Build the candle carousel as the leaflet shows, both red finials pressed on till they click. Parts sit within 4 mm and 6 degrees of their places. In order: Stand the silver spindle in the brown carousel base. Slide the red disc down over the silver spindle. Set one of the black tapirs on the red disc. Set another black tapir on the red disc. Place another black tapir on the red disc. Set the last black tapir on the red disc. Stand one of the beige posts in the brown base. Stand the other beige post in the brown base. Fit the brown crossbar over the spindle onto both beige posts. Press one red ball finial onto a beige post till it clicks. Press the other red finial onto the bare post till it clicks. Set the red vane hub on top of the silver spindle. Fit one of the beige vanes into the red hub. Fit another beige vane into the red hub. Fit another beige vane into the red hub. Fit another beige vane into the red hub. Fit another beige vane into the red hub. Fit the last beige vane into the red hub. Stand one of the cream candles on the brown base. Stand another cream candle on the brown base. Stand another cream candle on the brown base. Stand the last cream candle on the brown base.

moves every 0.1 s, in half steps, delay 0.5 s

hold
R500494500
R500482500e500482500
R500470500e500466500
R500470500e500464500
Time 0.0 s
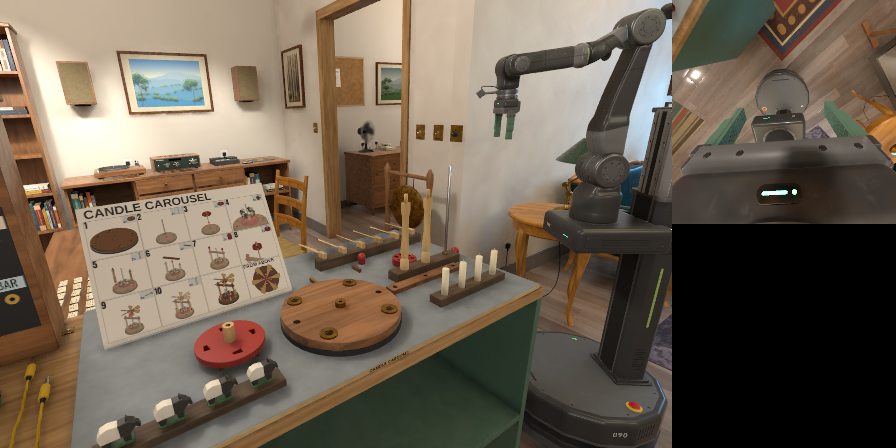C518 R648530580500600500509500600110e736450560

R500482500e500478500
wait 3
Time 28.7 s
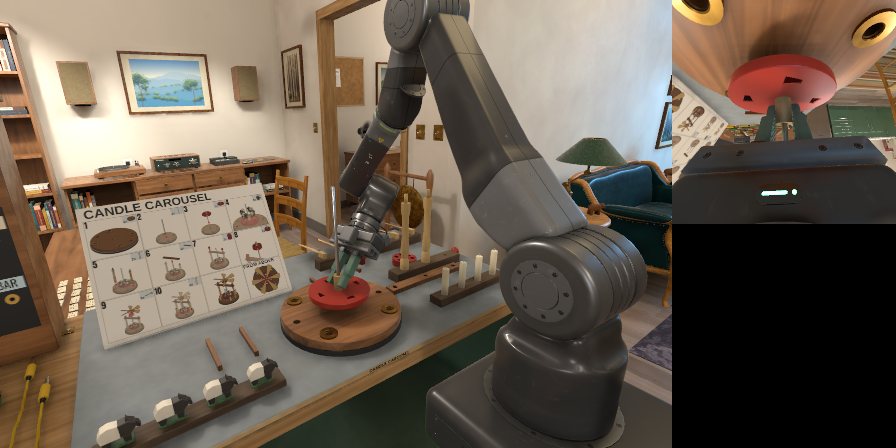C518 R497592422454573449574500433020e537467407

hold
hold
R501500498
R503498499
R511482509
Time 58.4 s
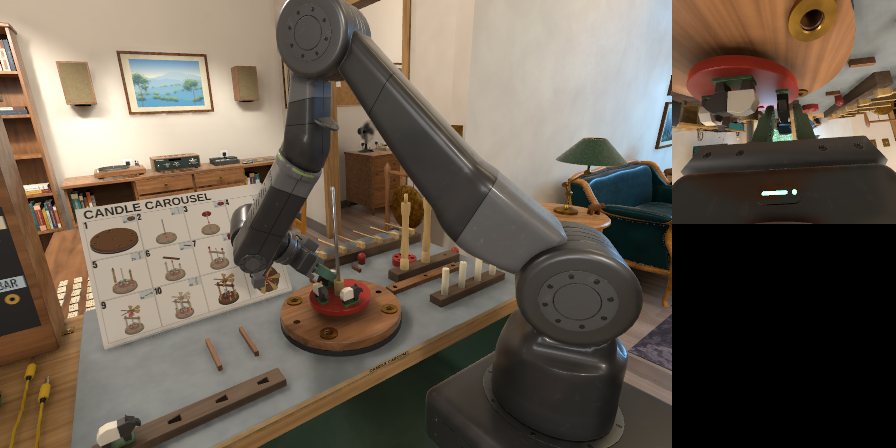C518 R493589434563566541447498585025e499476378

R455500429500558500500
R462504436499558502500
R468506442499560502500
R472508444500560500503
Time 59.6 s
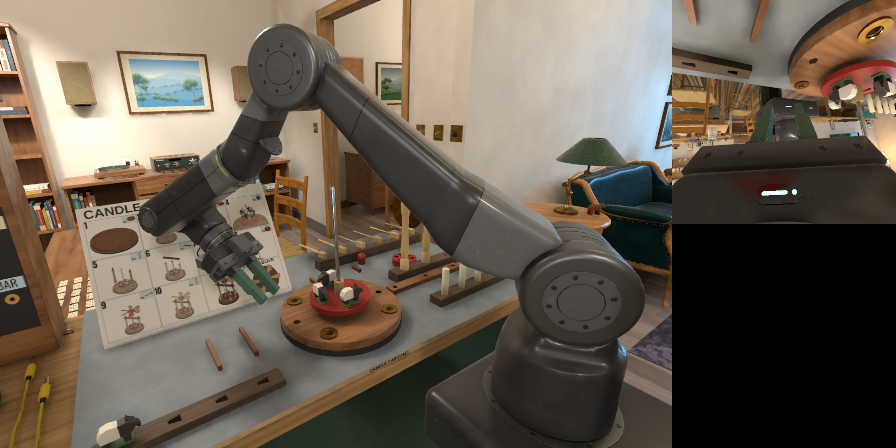C518 R465583396563567461554498584028e490487378

R471510460501560503500
R470508462502560501500
R469508464502560501500
R470510462500558500500
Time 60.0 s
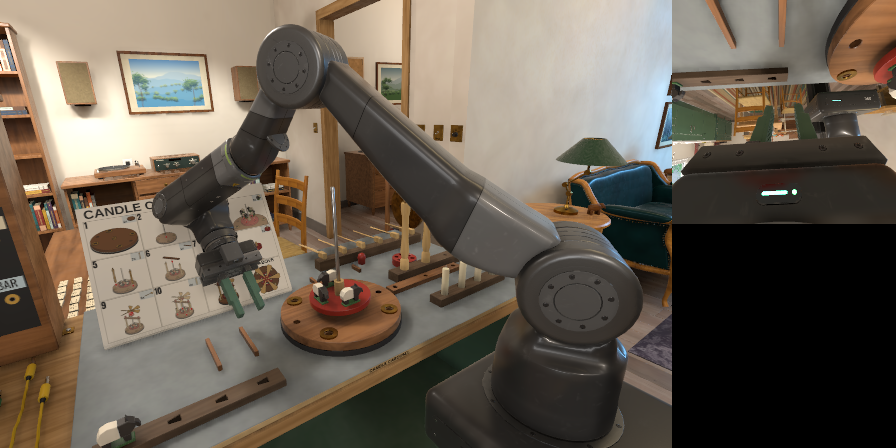C518 R458585387540567437585499553028e492485382

R468510461499558502500
R466510460501558503500
R466510457502558501500
R465510454502558501500
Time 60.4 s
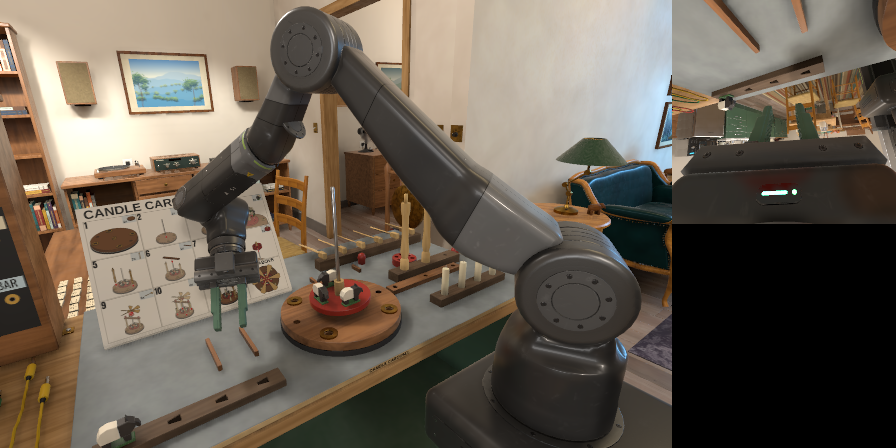C518 R450587378508568427599499510031e498479382

R463512450502560501500
R458510443502558501500
R456512432500556500500
R457510430500552500500
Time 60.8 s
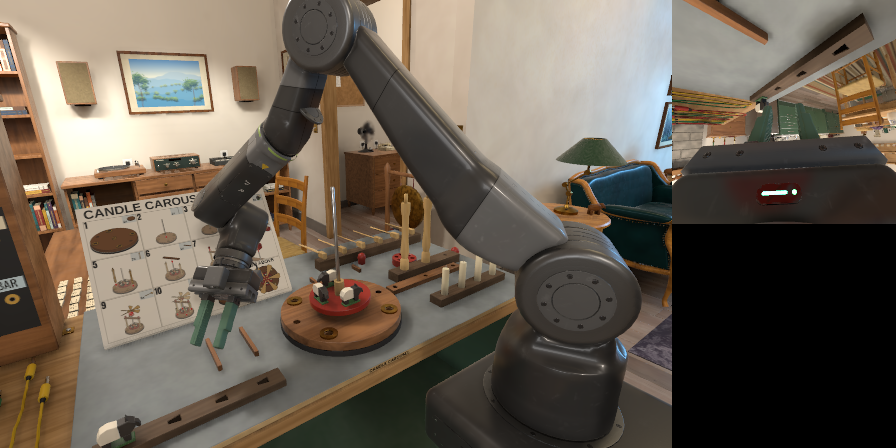C518 R442590369476568431594499466031e502474379

R466506441502540501500
R477502457502526501500
R490500479
R499498494
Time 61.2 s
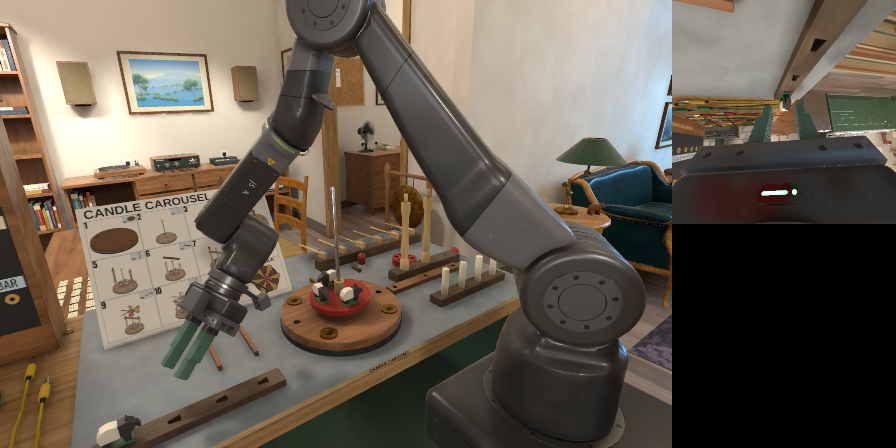C518 R432593356448568448570499429031e503469369

hold
R502498501500500500500
hold
R503498499
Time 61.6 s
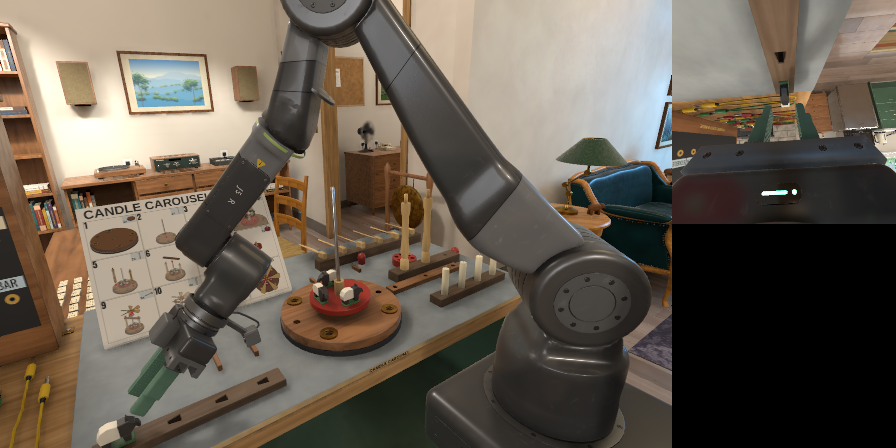C518 R427594347438568461554500416031e502468360

hold
R503498499
R494508494
R484522485499500502500
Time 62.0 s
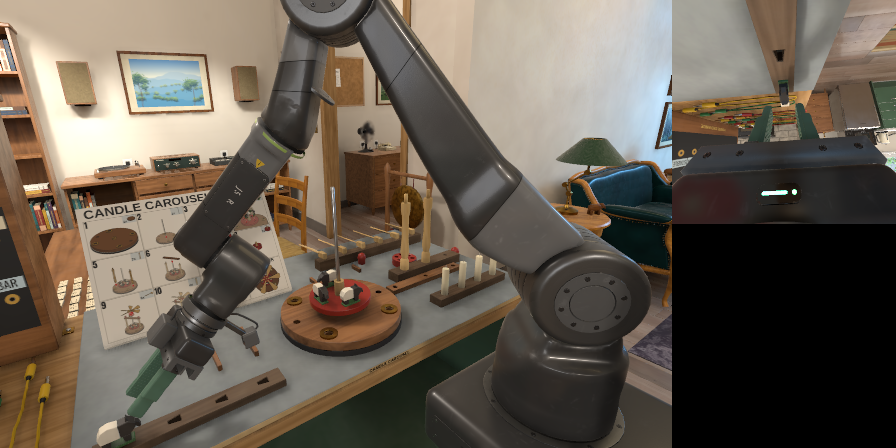C518 R427594347439568461554500416031e502468360

R475530479
R474530481
R479524484
R485516490500500500469
R494508494
hold
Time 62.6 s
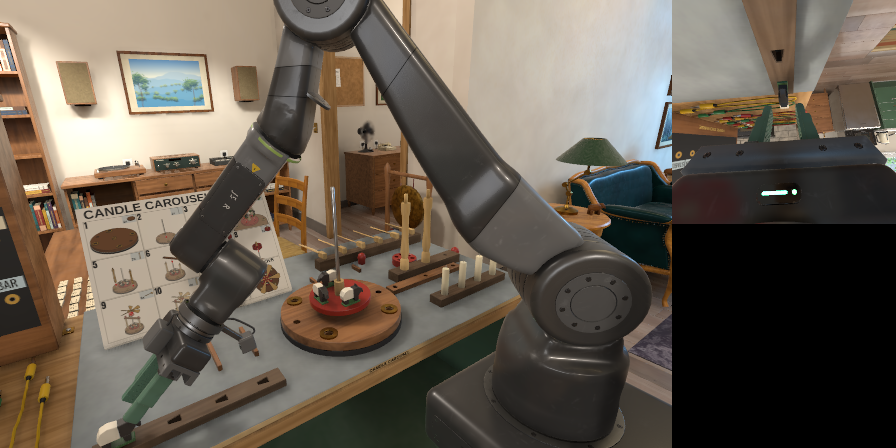C518 R424598345438568461554500416031e498472360

hold
hold
hold
hold
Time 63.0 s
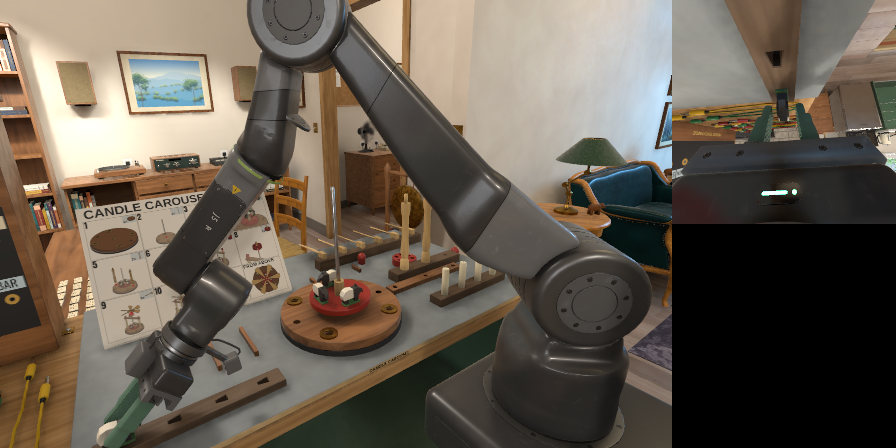C518 R419603342438568461554500416031e494476358

R503490499
R503478499
R504464500
R506456502
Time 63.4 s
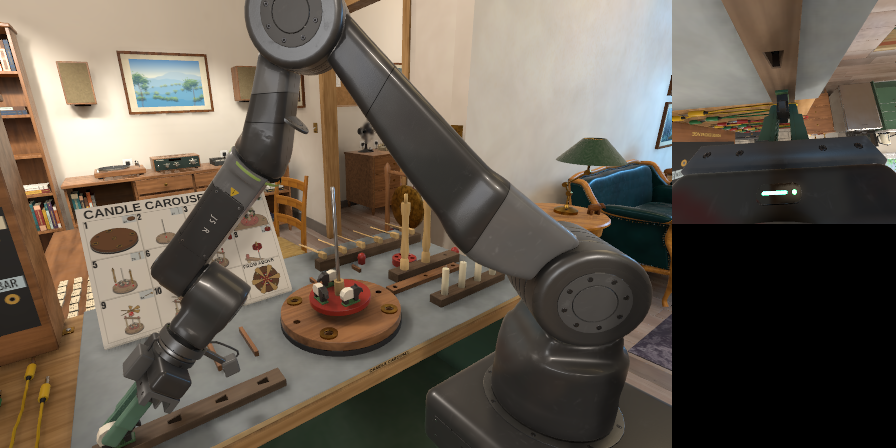C518 R419603342438568461554500416013e494476358

R515440507500496500500
R525420516500492500500
R537414531500486500500
R546418543500480500500
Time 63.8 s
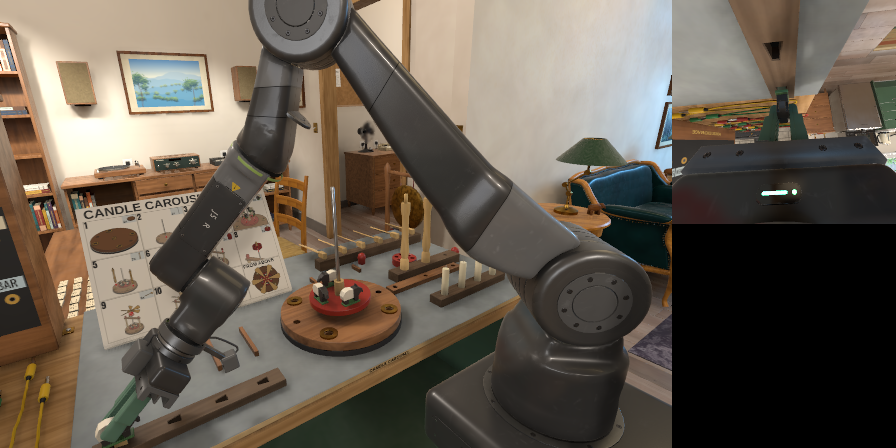C518 R419599342438568460554500416013e496473358

R552430557500476500500
R556442564500470500500
R560454569500464500500
R562462575500458500500
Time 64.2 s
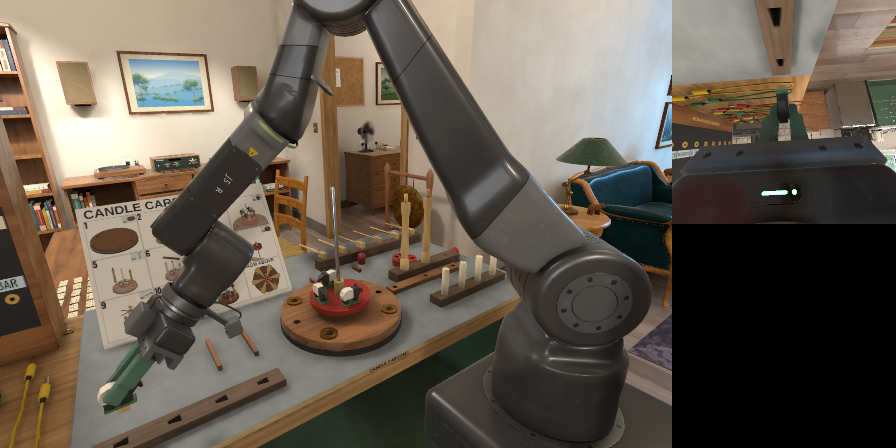C518 R424583345441568457559500419013e509463358

R563472580501454498500
R566480582501450498500
R565488584498446499500
R566494587498444499500
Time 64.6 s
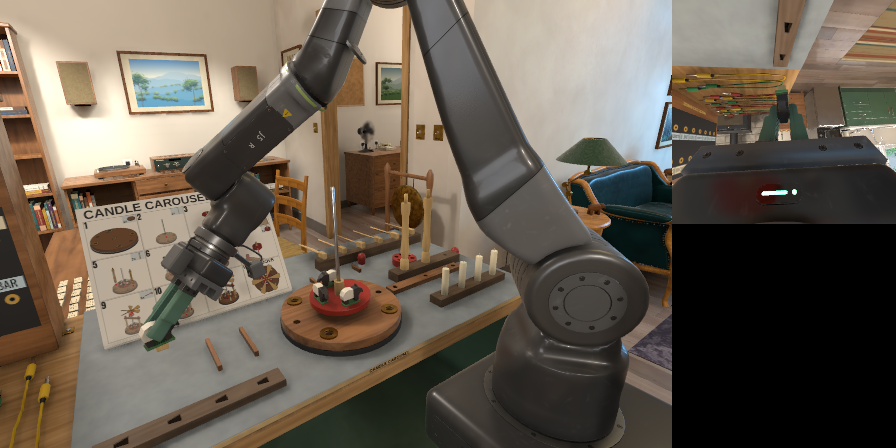C518 R436570359452568445575500434013e519457365

R566498587501444498500
R566502587501444498500
R566506589500446500500
R564510590500448500500
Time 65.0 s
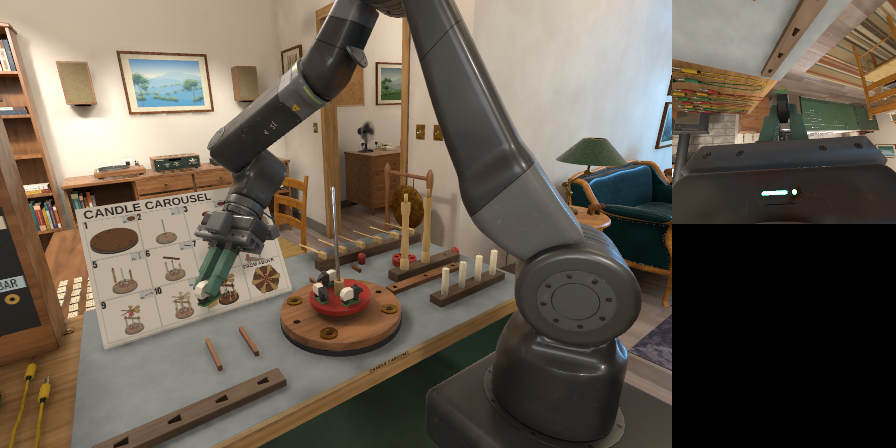C518 R450565377475569432594499466013e519460375

R564512590501454498500
R561514591501460498500
R561518591500464500500
R562522589500468500500
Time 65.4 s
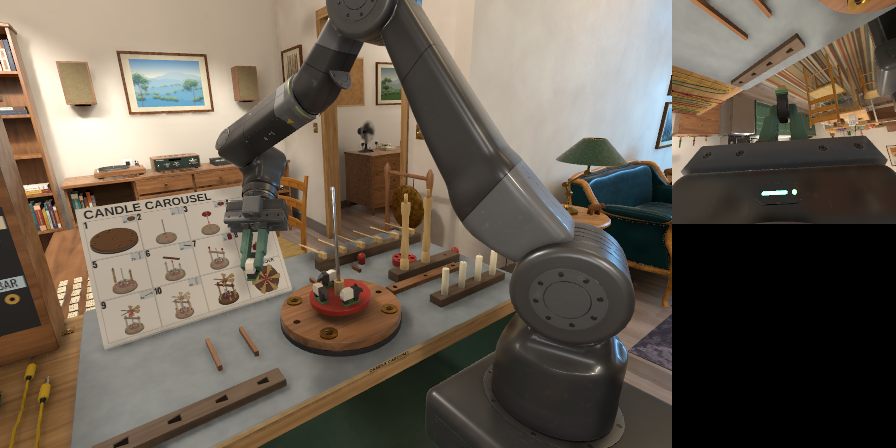C518 R465565397505569428600499506013e515467386

R561526586500474500500
R562528585500478500500
R564532578502484501500
R567538571502488501500
